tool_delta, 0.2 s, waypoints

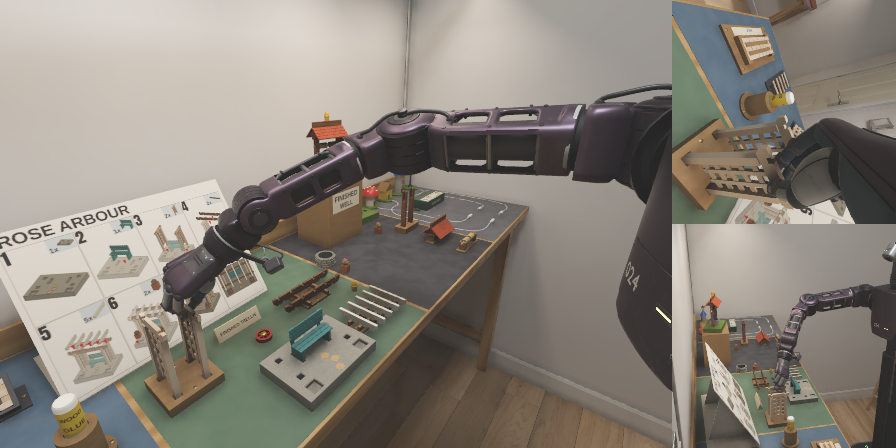R -251 330 462, -41 87 29, -63 -3 -78, 1, tips 13 32 104, 20 45 105, 5 45 105, -8 34 53, -17 32 48. Base. Camera 471, -1 38 93, 100 3 0

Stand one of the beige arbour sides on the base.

R487501477500501500499t502518492i498492497m500490495r500500498l500500497 B500500500
